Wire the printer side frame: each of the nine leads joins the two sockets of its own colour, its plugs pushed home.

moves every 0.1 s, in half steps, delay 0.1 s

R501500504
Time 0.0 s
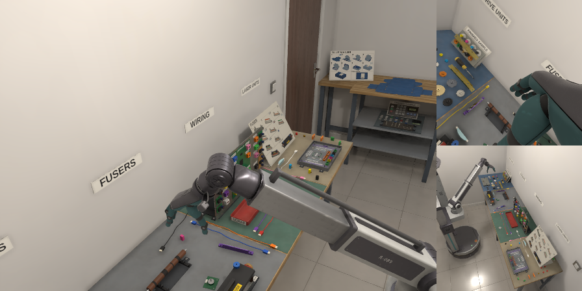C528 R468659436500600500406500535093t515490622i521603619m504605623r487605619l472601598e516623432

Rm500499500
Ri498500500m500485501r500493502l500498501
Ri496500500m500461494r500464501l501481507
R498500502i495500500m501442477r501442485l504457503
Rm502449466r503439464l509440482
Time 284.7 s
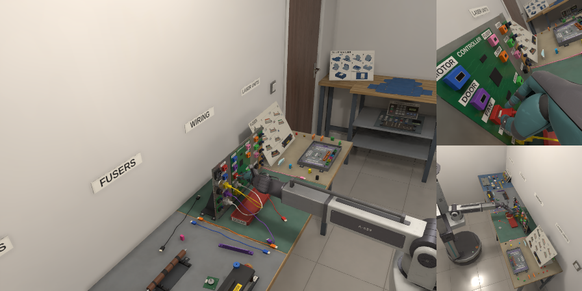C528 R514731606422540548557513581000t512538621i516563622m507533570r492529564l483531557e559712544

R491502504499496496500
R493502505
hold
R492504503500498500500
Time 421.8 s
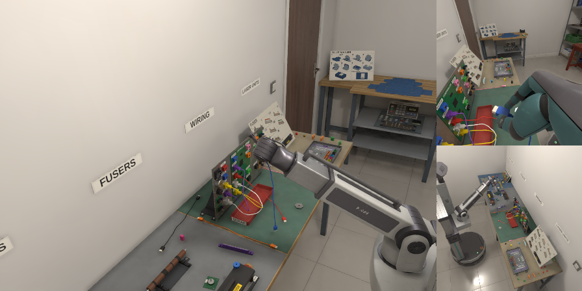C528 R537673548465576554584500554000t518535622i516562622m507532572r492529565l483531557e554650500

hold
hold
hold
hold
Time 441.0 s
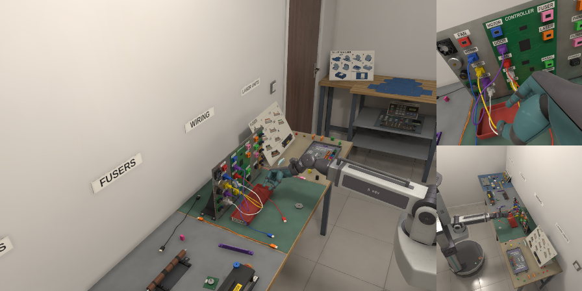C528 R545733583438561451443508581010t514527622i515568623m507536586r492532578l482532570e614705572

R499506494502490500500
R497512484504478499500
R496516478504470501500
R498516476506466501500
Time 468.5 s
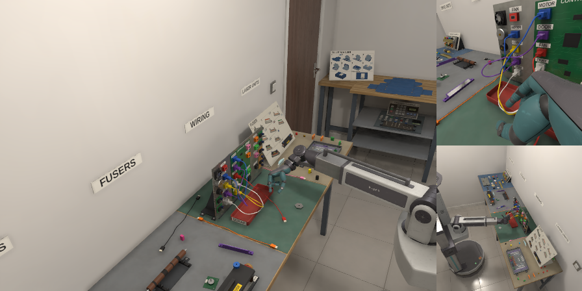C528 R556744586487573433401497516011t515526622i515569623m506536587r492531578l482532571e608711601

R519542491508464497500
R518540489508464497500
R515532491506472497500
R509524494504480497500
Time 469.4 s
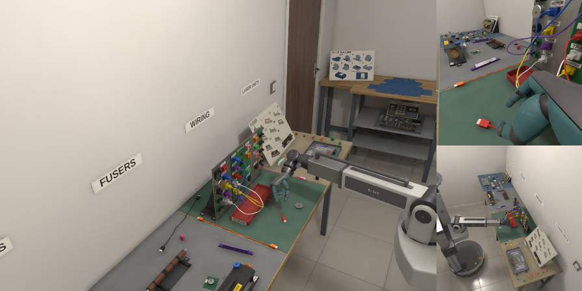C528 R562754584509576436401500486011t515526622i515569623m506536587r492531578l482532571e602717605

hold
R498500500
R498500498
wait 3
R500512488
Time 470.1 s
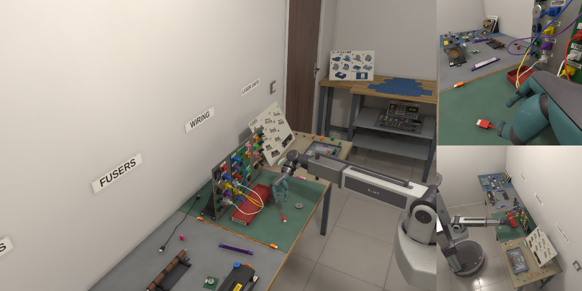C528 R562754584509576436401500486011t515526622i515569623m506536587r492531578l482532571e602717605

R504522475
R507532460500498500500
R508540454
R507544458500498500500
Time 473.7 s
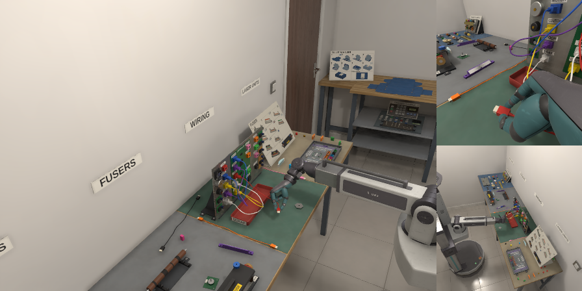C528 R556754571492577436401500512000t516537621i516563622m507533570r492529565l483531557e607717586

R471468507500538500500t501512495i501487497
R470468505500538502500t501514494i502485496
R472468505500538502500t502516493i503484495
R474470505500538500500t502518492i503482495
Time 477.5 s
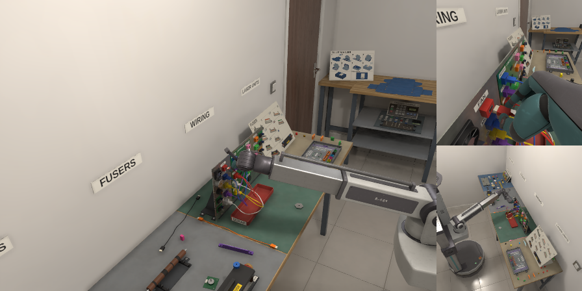C528 R504706584446577534553500585000t516537620i516564622m507533570r492529564l483531556e543676538

hold
hold
hold
R496502503504498497500
R492504503508496497500
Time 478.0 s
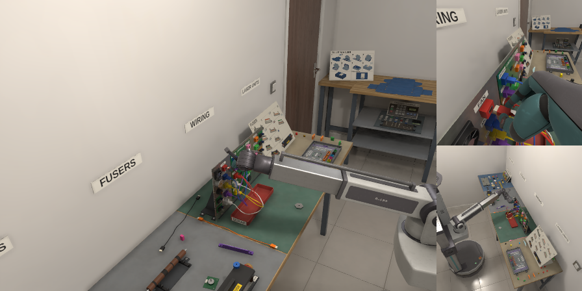C528 R504706584446577534553500585000t516537620i516564622m507533570r492529564l483531556e543676538

R491504504506496497500
R493502505
hold
R497500505
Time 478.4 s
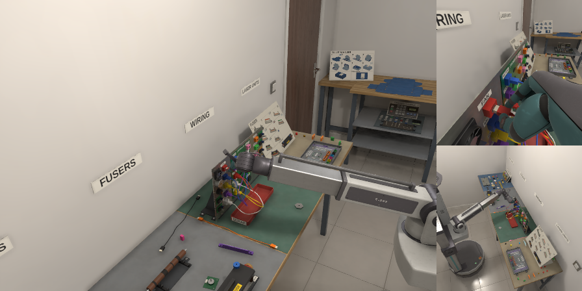C528 R502707585446577536551496586000t516537620i516564622m507533570r492529564l483531556e542677538

R496500503501500496500
R496500503501498494500
R499500504500494500500
R501500506497492509500
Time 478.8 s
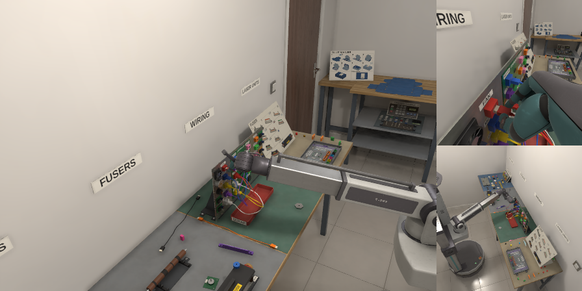C528 R502707585448578536551494586000t516538620i516564622m507533570r492529564l483531556e541677538

R501502504497500515500
R498502502499508516500
R498502500499510508500
R496500501500510498500t501508497i501491498
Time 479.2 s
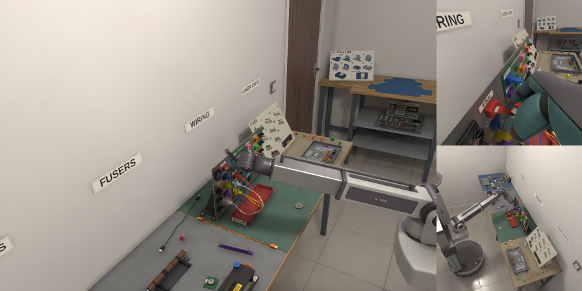C528 R502707585441573535552500586000t516538620i515564622m507533570r492529564l483531556e543678538

R496498503502502489500t501510496i502489498
R496498503503494485500t501507497i501491498
R499500504503494493500t502509497i502489498
R499502504501498504500t502511496i502486497
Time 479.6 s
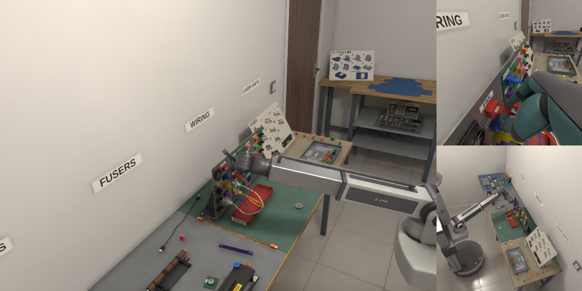C528 R502706585446576537552495586000t515538620i515564622m507533570r492529564l483531556e541678538

Rt502509497i502488498
R498500502498500502500t502511496i502486497
R498500502t502513494i502485496
Rt502516493i502483496
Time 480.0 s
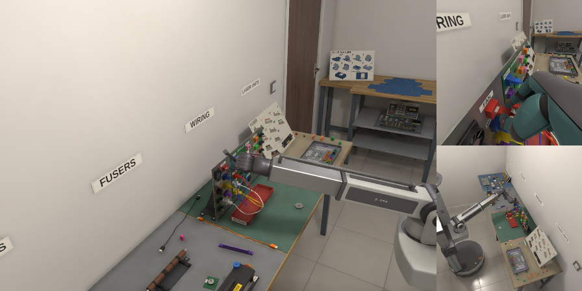C528 R502706585444575536552497586000t516538620i516563622m507533570r492529564l483531556e542678538

R498502502500500502500t503517492i503481495
R498502500503506506500
R496502499508510511500
R498504498511508518500i503482495
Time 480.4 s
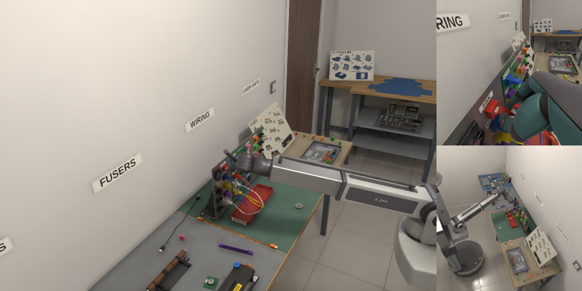C528 R502707585443573539554497584000t516538620i516563622m507533570r492529564l483531556e541680537

R500504500514502524500
R500504500515500528500
R500504500515500528500
R500504500515500526500
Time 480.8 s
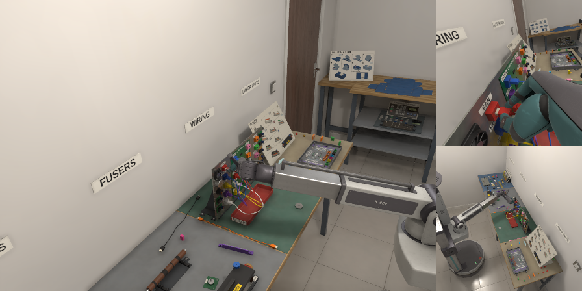C528 R502707585434559547556498583000t516538620i516563622m507533570r492529564l483531556e545685534

R498504500514502522500
R498506500513506516500t501513496
R496504501512506512500t501515495i503479494
R496502503505496505500t501516494i503478493
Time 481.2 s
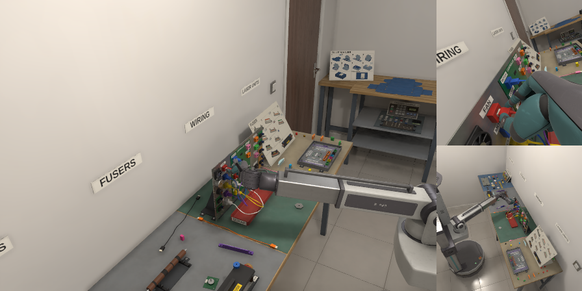C528 R501707585427541554559498581000t516538620i516563622m507533570r492529564l483531556e547694531

R499500506496490501500t502517493i504478493
R497498505487500498500
R494496501481512497500
R494498501487506496500
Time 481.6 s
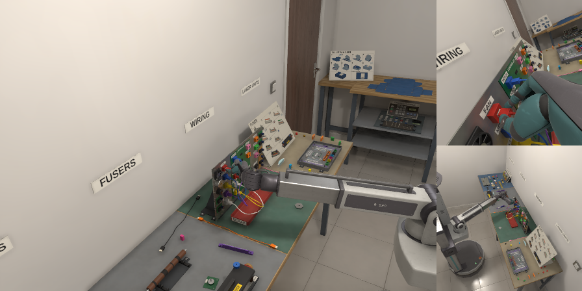C528 R501707585426543552559502581000t515537621i517562622m507533570r492529564l483531556e546691533

R499500504500492498500
R501502506511486502500
R499504504515488505500
R496502501505502505500
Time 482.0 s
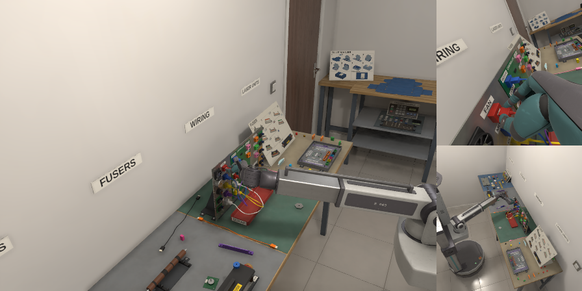C528 R501707585424542550555501583000t516537621i517563622m507533570r492529564l483531556e550693533

R494500499492516503500
R494500501494508499500
R496500503499496496500
R499500504501494496500
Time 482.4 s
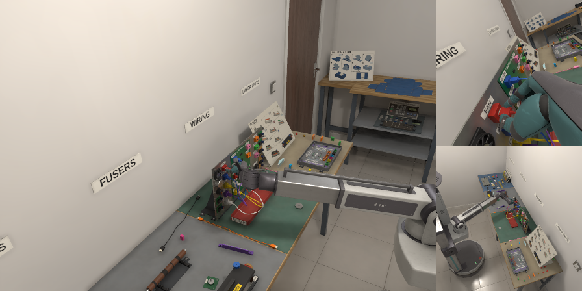C528 R501707585426542552559503581000t515538621i517563623m507533570r492529564l483531556e548692533

hold
R496500503
hold
R496500503500498502500
R496502503501496506500
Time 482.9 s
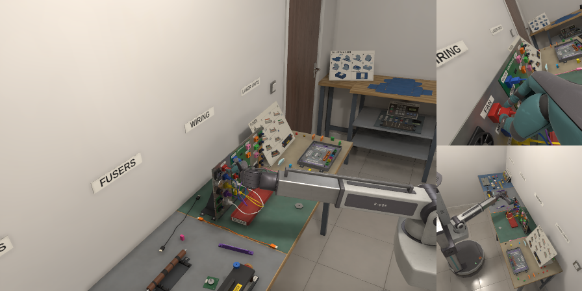C528 R501707585426543551557502582000t515538621i517563623m507533570r492529564l483531556e548692533

R495506505500494510500
R495504507497490509500
R496502509492486503500
R493500505486498499500
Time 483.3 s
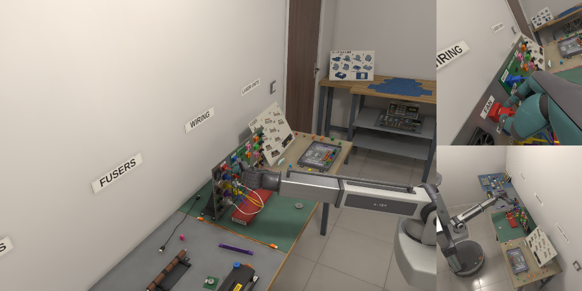C528 R501707586421539547553506585000t515538621i517563623m507533570r492529564l483531556e552693535

R490498502483512497500
R491500504489506498500
R493502505498492500500
R493504507507484505500
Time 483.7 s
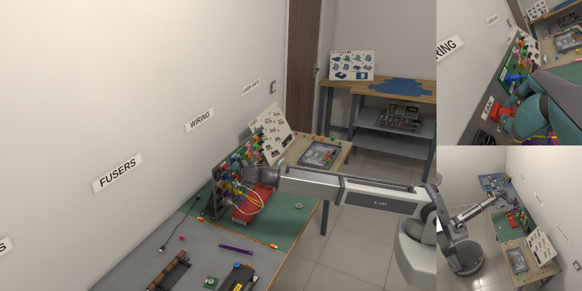C528 R501707586422544545555512583000t514538621i518563623m507533570r492529564l483531556e551689536

R493506505513486506500
R492506501505502505500
R490502500492516501500
R488500502491508497500
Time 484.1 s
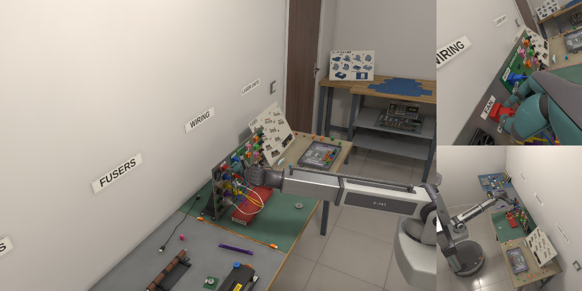C528 R501707586419539545552511585000t514538621i518563623m507533570r492529564l483531556e551691535

R492500503499496496500
R493502505502492498500
hold
hold
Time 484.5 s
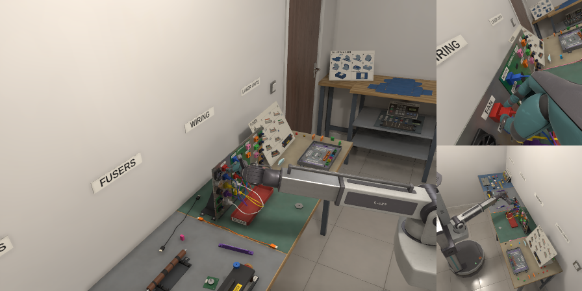C528 R501707586420541543552511585000t514538621i518563623m507533570r492529564l483531556e552690536

hold
R490502502497502496500
R488502502497504494500
R491502504498496498500
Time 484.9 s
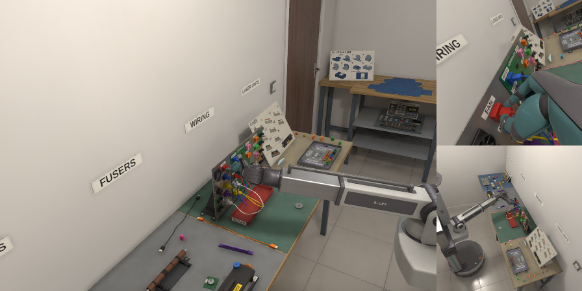C528 R500707586421543544553511584000t514538621i518563623m507533570r492529564l483531556e550689536

R491504508500488502500
R491504506503492504500
R491504504503502504500
hold
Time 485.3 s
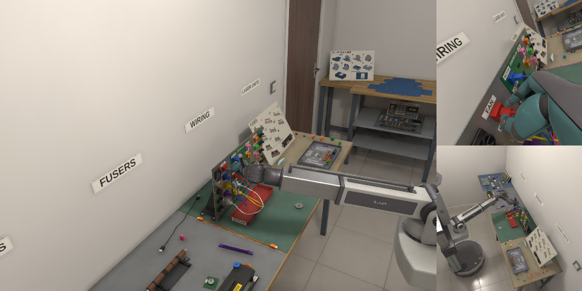C528 R500707586419541542550511586000t514538621i518563623m507533570r492529564l483531556e552691536

hold
R491504504
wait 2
R489504504497500496500
R489502504497500494500
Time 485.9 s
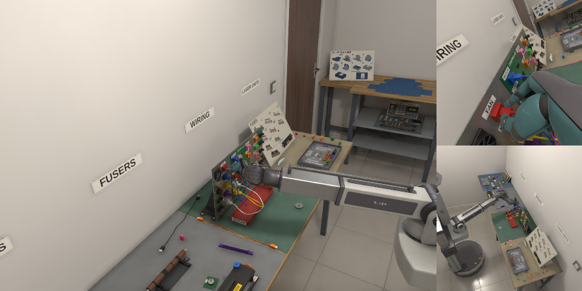C528 R500707586420541543551511585000t514538621i518563623m507533570r492529564l483531556e552691536

R489504506500494498500
R489506508500488502500
R489506506501492504500
R489506504503502504500
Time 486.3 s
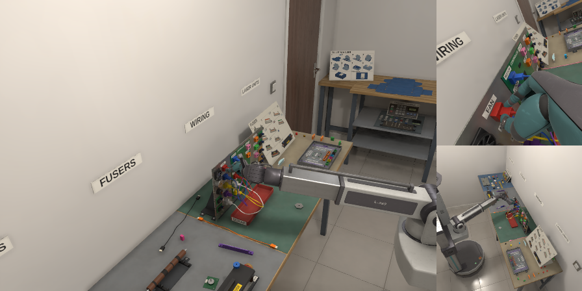C528 R500707586418542540548511587000t514538621i518563623m507533570r492529564l483531556e552690537

hold
hold
hold
R494504503t503513495i501481495
R498502502t502510497i500484496
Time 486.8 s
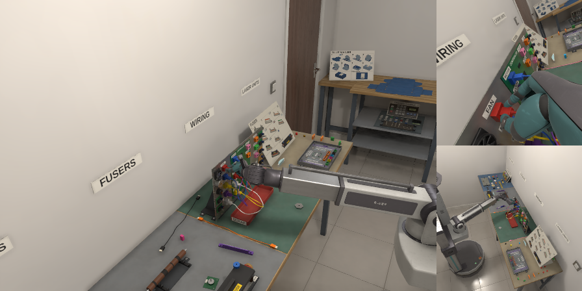C528 R500707586418540542549511586000t514538620i518563623m507533570r492529564l483531556e552691537

R500502502t502508497i500486496
R500502500t502508497i501489497
Rt502507498
R500502500i501490498m500500501
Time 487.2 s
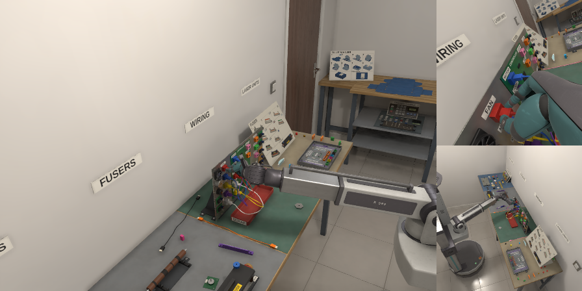C528 R500707586418540541549511586000t514537621i516563622m507533570r492529564l483531556e553691536

Rt502506498i501491498l501500502
R500502500m500500502
Rt501505498m500500502r499500500l501500503
Ri501492498m500500502r499500500
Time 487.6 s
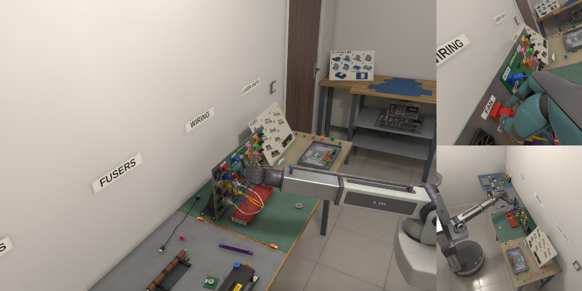C528 R501707586418540541549511587000t514536621i516563622m507533571r492529564l483531557e553691536

Rt501507498i501490498m500500503r499500501l501500503
Rt502512496i502485496m500500501
R498502500t503515494i503482495m500500499r500500498l500500501
R496502503t503515494m500500498r500500497l500500499
R494500503i503482495m500500497
R496500501r500500497
R500502500t502511496i502486496m500500499r500500498
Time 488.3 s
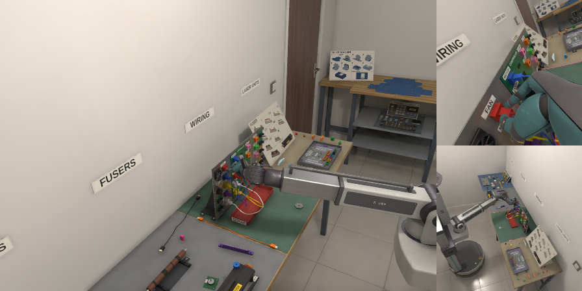C528 R500707586418540541549511586000t514537621i516563622m507533572r492529565l482530558e553691537

Rt501504499i501495499m500500501r499500500
Rt500499500i499500500r500500501
Ri499500500
Rt500499500i499500500
Rt500499500
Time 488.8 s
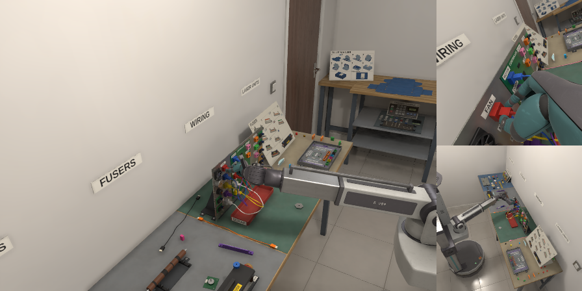C528 R500707586418540541549511586000t514535621i516565623m507533572r492529566l482530558e553691536

Rt500497500i500502500
Rt500493500i500505500m500500504r500500503l500500503
Rt500493500i500506500m500500507r499501507l500501505
Rt501494500i500503500m500501505r499501505l500500507
Ri499500500m499503510r500501503l500501508
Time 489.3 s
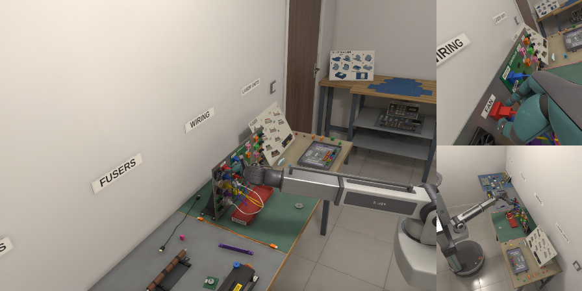C528 R500707586418540541549511586007t514529621i516570623m507533577r492529570l482531561e553691536

Rr500501503l500502505
Rt500499501i500498500m500502507r500501503l500502504
Ri500499500m500501503r499501503
Rm500501502r500501503l500501502
hold
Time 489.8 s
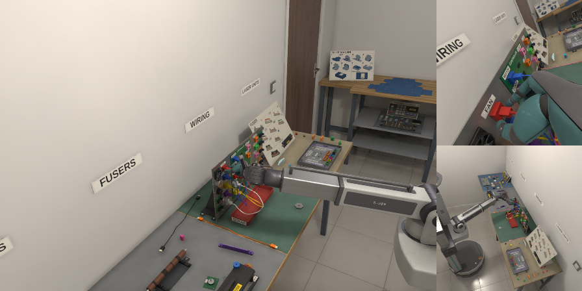C528 R500707586418540541549511586011t515526622i515569623m506536586r491531576l481532568e553691536

R502500500r500500502
R511500494503504495500l501500502
R518500489509506492500
R522500486510508490500
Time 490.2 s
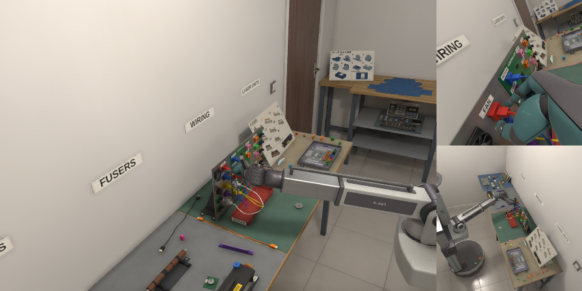C528 R502707585420541543551508586011t515526622i515569623m506536587r491531578l482533570e554691535

R522502486510506490500
R513502492507504495500
hold
hold
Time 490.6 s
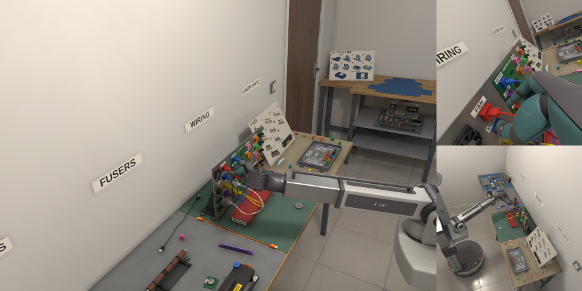C528 R506708582424542549554500584011t515526622i515569623m506536587r491531578l482533570e555693531

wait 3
R499502504t500502500i500499500
Rt500506500i500496500
hold
Rt500505500i501496500
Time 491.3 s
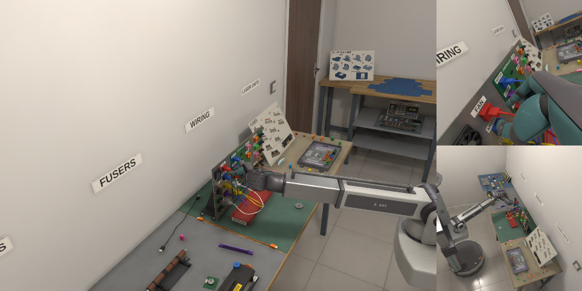C528 R506708583424542549554500584008t515528622i515567623m506536587r491531578l482533570e555693531

Rt500505500i501496500
Rt500505500i501495499
Rt500504500i500495499
Rt500505500
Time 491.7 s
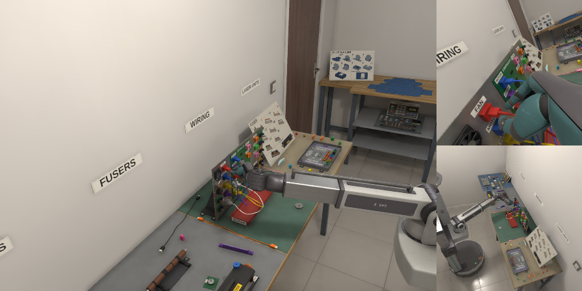C528 R506708583424542549554500584000t515536622i516561622m506536587r491531578l482533570e555693531

Rt500505500i500503501
Rt500505500i500503501
Rt500505500i500499500
Ri500496499
